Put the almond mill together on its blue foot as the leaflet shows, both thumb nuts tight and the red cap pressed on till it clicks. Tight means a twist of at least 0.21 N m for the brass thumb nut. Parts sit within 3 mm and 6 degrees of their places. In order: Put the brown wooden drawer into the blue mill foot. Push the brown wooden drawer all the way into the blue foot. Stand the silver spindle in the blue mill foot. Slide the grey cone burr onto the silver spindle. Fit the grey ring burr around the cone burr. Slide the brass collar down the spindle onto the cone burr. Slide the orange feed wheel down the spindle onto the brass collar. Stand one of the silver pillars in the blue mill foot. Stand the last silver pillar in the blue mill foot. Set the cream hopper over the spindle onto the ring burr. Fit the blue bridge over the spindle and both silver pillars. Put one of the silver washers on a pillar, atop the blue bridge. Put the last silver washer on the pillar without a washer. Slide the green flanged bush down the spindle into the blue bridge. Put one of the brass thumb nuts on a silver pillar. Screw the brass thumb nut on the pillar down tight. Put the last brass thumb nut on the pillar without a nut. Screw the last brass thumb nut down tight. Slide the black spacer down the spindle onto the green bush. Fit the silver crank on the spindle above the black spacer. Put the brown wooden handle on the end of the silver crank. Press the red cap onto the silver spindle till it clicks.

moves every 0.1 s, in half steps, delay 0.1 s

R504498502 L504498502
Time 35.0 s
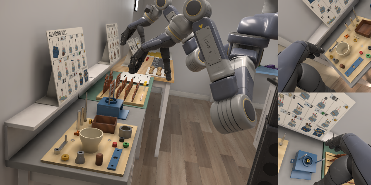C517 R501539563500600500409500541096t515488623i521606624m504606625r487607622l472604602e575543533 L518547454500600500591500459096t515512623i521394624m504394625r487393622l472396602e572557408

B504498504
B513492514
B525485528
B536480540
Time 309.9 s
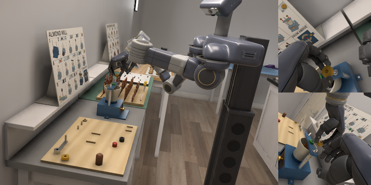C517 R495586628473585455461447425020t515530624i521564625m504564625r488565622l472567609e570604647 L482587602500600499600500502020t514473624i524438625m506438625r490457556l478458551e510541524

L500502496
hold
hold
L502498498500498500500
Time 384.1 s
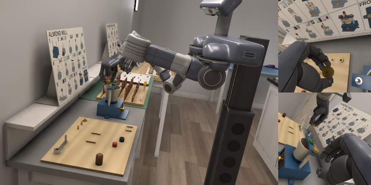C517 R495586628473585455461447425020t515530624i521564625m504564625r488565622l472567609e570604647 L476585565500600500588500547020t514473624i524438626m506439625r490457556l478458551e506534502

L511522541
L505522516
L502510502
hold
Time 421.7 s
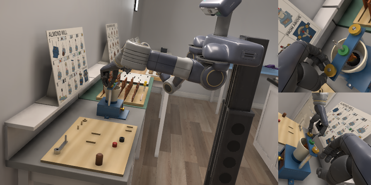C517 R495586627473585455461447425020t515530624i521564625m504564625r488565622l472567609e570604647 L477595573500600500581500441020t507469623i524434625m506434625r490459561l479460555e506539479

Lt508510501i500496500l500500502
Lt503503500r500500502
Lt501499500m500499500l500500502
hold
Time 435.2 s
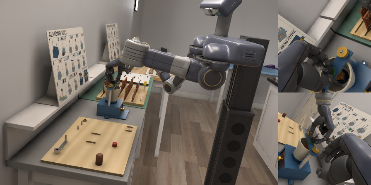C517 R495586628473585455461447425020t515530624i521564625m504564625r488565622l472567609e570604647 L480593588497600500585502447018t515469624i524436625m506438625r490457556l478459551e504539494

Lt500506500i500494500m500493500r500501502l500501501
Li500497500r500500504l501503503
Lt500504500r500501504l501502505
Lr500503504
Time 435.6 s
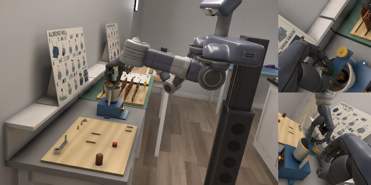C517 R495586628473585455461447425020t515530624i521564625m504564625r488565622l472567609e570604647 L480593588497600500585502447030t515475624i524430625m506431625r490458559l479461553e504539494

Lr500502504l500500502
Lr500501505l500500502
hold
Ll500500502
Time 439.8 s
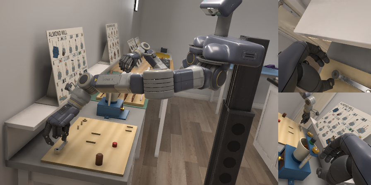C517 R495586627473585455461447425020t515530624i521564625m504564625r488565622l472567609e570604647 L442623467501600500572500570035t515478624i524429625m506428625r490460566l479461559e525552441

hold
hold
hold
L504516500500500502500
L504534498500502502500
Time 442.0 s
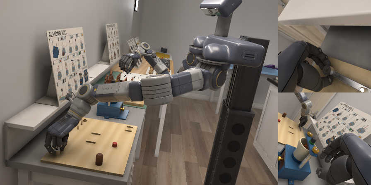C517 R495586627473585455461447425020t515530624i521564625m504564625r488565622l472567609e570604647 L442633467500600500572500569019t515472625i524437625m506438626r490460566l479461559e524557442

Lt500493498i500501499m500503499
Lt501485496i499503498m500507498r500500498l500499498
Lt501485496i499504498r500500497l501500497
Lt501485496i499506498m499507497r500500497l501500497
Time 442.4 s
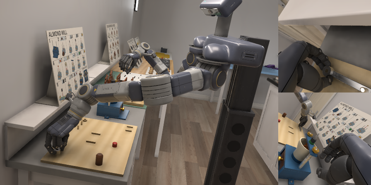C517 R495586627473585455461447425020t515530624i521564625m504564625r488565622l472567609e570604647 L442633467500600500572500569017t515470624i524438625m507438625r490460564l479461558e524557442

Lt501485496i499507498m499508497r500500497l501500497
Lr500500497
Lt501484495m500509497r500500497l500500498
Lr500500497l500500498
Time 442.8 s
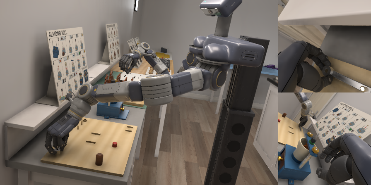C517 R495586627473585455461447425020t515530624i521564625m504564625r488565622l472567609e570604647 L442633467500600500572500569016t515469624i524438625m506438625r490460561l479461555e524557442

L502494500t502483495i499507498l500500498
L502474500r500499497l500499498
L504452506500502500500i499508497m499510496
L510448529500512502500t501482494l500499499
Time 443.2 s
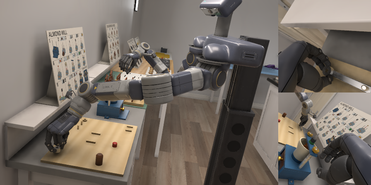C517 R495586627473585455461447425020t515530624i521564625m504564625r488565622l472567609e570604647 L443628467500600500573500569016t516469624i524438625m506439625r490459557l479460552e525554442

L518456553500524502500t501481494r500499499l500499499e506474494
L523458573502530500500t501479493i498509497m500510495e500474498
L528456584502532500500r499499499l500499499e496476504
L531458592502530500500r499499499e491476511
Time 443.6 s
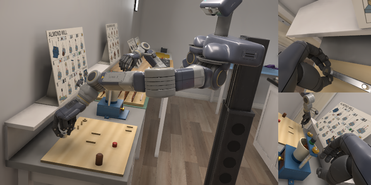C517 R495586627473585455461447425020t515530624i521564625m504564625r488565622l472567609e570604647 L447619482499600501585501552016t516469624i524439625m506439625r490458557l478459551e525549441

L529456592502528502500r500498499e487476515
L529456592502528500500e483480519
L529456590502530500500e483480519
L529456590504532500500e485484517
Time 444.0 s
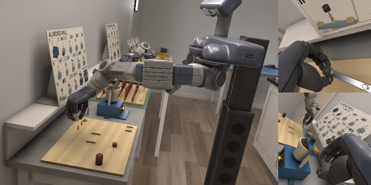C517 R495586627473585455461447425020t515530624i521564625m504564625r488565622l472567609e570604647 L453609503499600502595501532016t516469624i524439625m506439625r490457556l478458551e522544445

L529456590504534500500e483484521
L529458590504534500500e480486528
L529456590502532500500e478482532
L529456590502532500500e477484536
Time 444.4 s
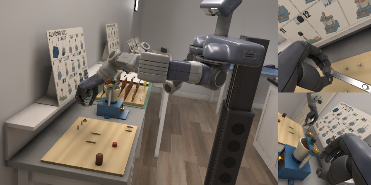C517 R495586627473585455461447425020t515530624i521564625m504564625r488565622l472567609e570604647 L460600523499600504600500507016t516469624i524439625m506439625r490457556l478458551e518540450

L529458590504532500500e478488534
L529456590504532500500e479488536
L528456588502532500500e477488542
L528456588502532500500e477488546
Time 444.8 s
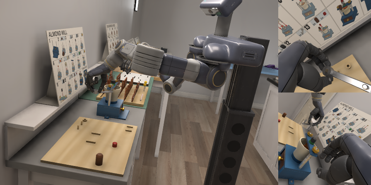C517 R495586627473585455461447425020t515530624i521564625m504564625r488565622l472567609e570604647 L466591543501600505598500482016t516469624i524439625m506439625r490457556l478458551e514536459

L529456590504532500500e478490550
L529456590504532500500e478494554
L528456588502532500500e480492556
L529458590502530500500e481492564
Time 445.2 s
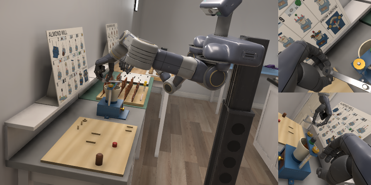C517 R495586628473585455461447425020t515530624i521564625m504564625r488565622l472567609e570604647 L471582561502600507592500462016t516469624i524439625m506439625r490457556l478458551e510535467

L529462590504528500500e483494565
L528472588504530498500t500479493e485504563
L526486582502534498500e486514559
L520506559502526500500e489520543
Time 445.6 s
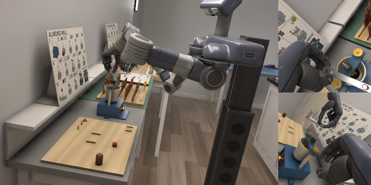C517 R495586628473585455461447425020t515530624i521564625m504564625r488565622l472567609e570604647 L478576583505600507579500438016t515469624i524439625m506439625r490457556l478458551e506534485

L512520533502514500500e494518523
L507516512502506500500
L504504502
hold
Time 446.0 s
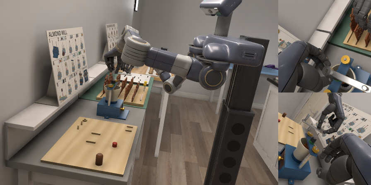C517 R495586628473585455461447425020t515530624i521564625m504564625r488565622l472567609e570604647 L480579588506600507574500433016t515469624i524439625m506439625r490457556l478458551e505536488

hold
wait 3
L502498494
hold
L504498496
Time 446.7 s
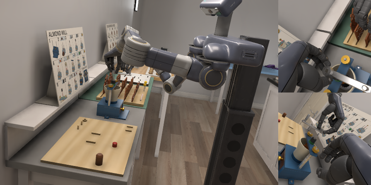C517 R495586628473585455461447425020t515530624i521564625m504564625r488565622l472567609e570604647 L479579588506600507574500433016t515469624i524439625m506439625r490457556l478458551e505536488

hold
hold
L502504500496502500500
L502510500492504501500
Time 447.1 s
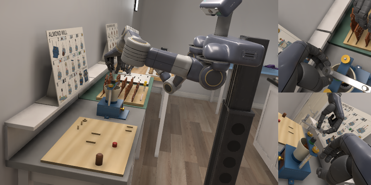C517 R495586628473585455461447425020t515530624i521564625m504564625r488565622l472567609e570604647 L480579588506600507574500433016t515469624i524439625m506439625r490457556l478458551e505536488

L502512500494504500500
L502512498
L504512498
L504510496
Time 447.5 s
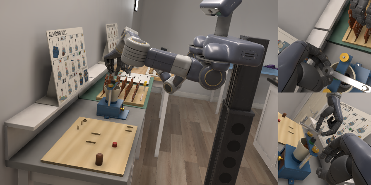C517 R495586628473585455461447425020t515530624i521564625m504564625r488565622l472567609e570604647 L480582588506600503573498431016t515469624i524439625m506439625r490457556l478458551e505538490

L502506496
L502504498
L502504498
L502506498
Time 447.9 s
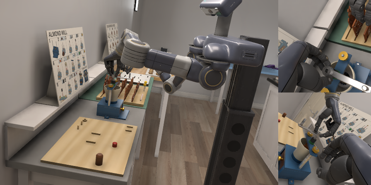C517 R495586628473585455461447425020t515530624i521564625m504564625r488565622l472567609e570604647 L480584588506600503573498431016t515469624i524439625m506439625r490457556l478458551e504539489

hold
hold
hold
L504506498
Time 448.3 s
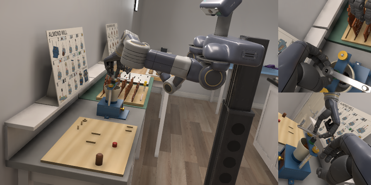C517 R495586628473585455461447425020t515530624i521564625m504564625r488565622l472567609e570604647 L480585588506600503573498431016t515469624i524439625m506439625r490457556l478458551e504539489

L502512498
L502514498
L502510498
hold
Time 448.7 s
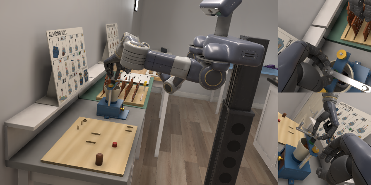C517 R495586628473585455461447425020t515530624i521564625m504564625r488565622l472567609e570604647 L480588588506600503573498431016t515469624i524439625m506439625r490457556l478458551e504540489

L502500498
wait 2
Lt500484495i499506498m500509496
Lt500495499i500502500m500503499
Lt500501500i500499500m500499500
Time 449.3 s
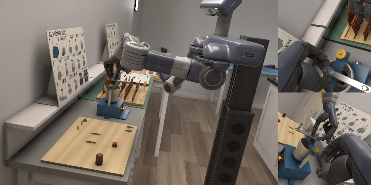C517 R495586628473585455461447425020t515530624i521564625m504564625r488565622l472567609e570604647 L480588588506600503573498431017t515470624i524438625m507439625r490457556l478458551e504541489

L504500496t500502500i500498500m500498500
Lt500503500i500497500m500497500
Lt500503500i500496500m500496500
L502498498t500505500i500494500m500493500r500502504l500501504
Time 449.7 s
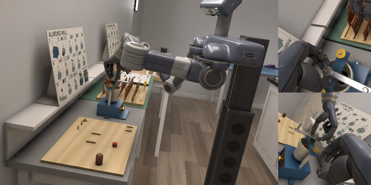C517 R495586628473585455461447425020t515530624i521564625m504564625r488565622l472567609e570604647 L480588588506600503573498431023t515473625i524435625m507435625r490457556l478458551e504541489

Li500495500l500501503
Li500496500r500502507l501502505
Lr500501504l500501502
Lr500500504l500500502
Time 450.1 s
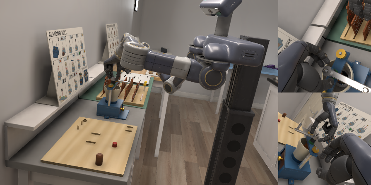C517 R495586628473585455461447425020t515530624i521564625m504564625r488565622l472567609e570604647 L480588588506600503573498431033t515477625i524430625m507430625r490459562l478460556e504541489

Lr500500502l500500502
Lr500500502
Lr500500502
Ll500500502
L502496498t500502500i500498501m500497501
L502476498e502486502
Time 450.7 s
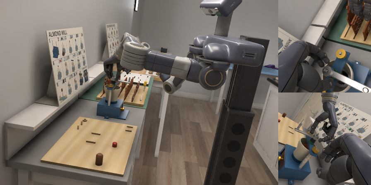C517 R495586628473585455461447425020t515530624i521564625m504564625r488565622l472567609e570604647 L480588588506600503573498431034t515478625i524429625m507429625r490459566l478460559e504541489

L502456494i500498500m500498500l501500501e504476498
L504450476e505478484
L505458454500502502500e507484459
L505482425500506502500e511498431
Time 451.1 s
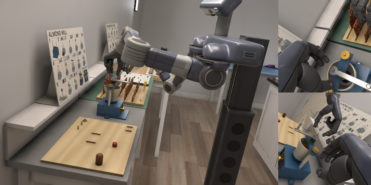C517 R495586628473585455461447425020t515530624i521564625m504564625r488565622l472567609e570604647 L480579583505600503572499431037t515479625i524427625m507427625r490459566l479460560e505536485

L505506403500506500500e518512410
L505524397500504500500e523522408
L505530399500504500500e531526405
L507532401498506500500e538528409
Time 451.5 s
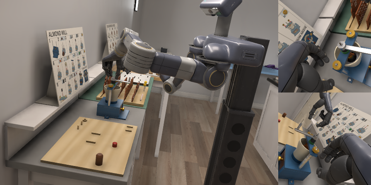C517 R495586627473585455461447425020t515530624i521564625m504564625r488565622l472567609e570604647 L480583562504600503570499428037t515479625i524427625m507427625r490459566l479460560e511540464

L507532401498506500500e544534413
L507532399498506500500e550534418
L507532399e558534420
L505534399500504502500e565536425
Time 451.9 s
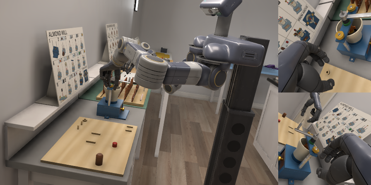C517 R495586628473585455461447425020t515530624i521564625m504564625r488565622l472567609e570604647 L481589543504600502567499426037t515479625i524427625m507427625r490459566l479460560e518545449

L505534401500506502500
L507534401498506500500
L507534401498506500500
L505532401e571532459
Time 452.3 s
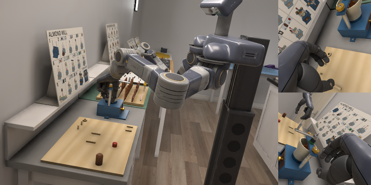C517 R495586627473585455461447425020t515530624i521564625m504564625r488565622l472567609e570604647 L482598518503600502564500423037t515479625i524427625m507427625r490459566l479460560e538556431

L505534401498504500500e572530465
L505534401498506500500e568532473
L505532403498506502500e567532479
L507532401498506502500e565530483
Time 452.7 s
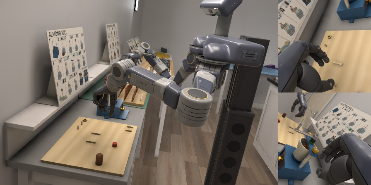C517 R495586627473585455461447425020t515530624i521564625m504564625r488565622l472567609e570604647 L482605496502600501561500421037t515479625i524427625m507427625r490459566l479460560e554563424

L507532401e555526490
L505534401500504500500e548524495
L505534403500506500500e540522497
L505534403498506502500e534520500
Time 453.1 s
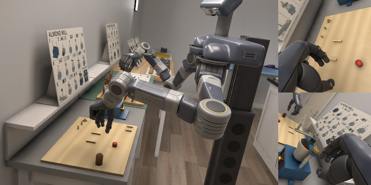C517 R495586627473585455461447425020t515530624i521564625m504564625r488565622l472567609e570604647 L483613474501600501558500418037t515479625i524427625m507427625r490459566l479460560e566569422

L505532407498504502500e526518502
L504528423498504500500e516510501
L504520446498504500500
L504510472
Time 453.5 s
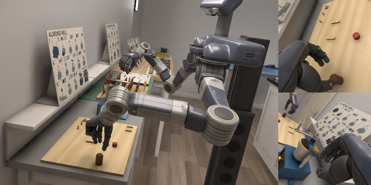C517 R495586627473585455461447425020t515530624i521564625m504564625r488565622l472567609e570604647 L483619457500600501555500417037t515479625i524427625m507427625r490459566l479460560e571572423

hold
L502498500
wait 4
L500498502
L500498504
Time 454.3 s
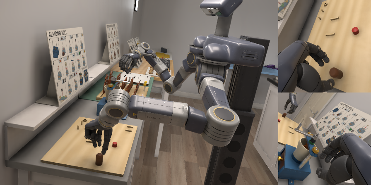C517 R495586627473585455461447425020t515530624i521564625m504564625r488565622l472567609e570604647 L483620456501600500555500417037t515479625i524427625m507427625r490459566l479460560e571572423

hold
hold
hold
L502516502500500502500
